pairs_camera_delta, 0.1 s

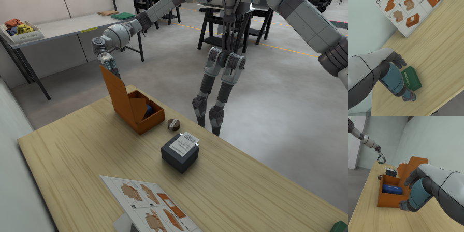R -328 -221 988, 39 89 22, 24 13 -96, 56, tips 21 20 153, 30 96 154, 6 97 155. L 509 348 492, 8 81 58, 81 -39 44, 101, tips 21 3 153, 30 -118 155, 6 -118 154. Base. Camera 643, -2 -74 -67

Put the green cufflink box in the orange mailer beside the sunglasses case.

R: position x=+0 y=-1 z=+0 grip=+1 thumb thumb_x=+0 thumb_y=+0 thumb_z=+0 index index_x=+0 index_y=+0 index_z=+0 middle middle_x=+0 middle_y=+1 middle_z=+0 | L: position x=+0 y=+11 z=+12 rotation rx=-0.2 ry=+0.1 rz=-0.2 grip=-1 thumb thumb_x=+0 thumb_y=-1 thumb_z=+0 index index_x=+0 index_y=+0 index_z=+0 | base forward=+0 left=+0 turn_left=+0.0
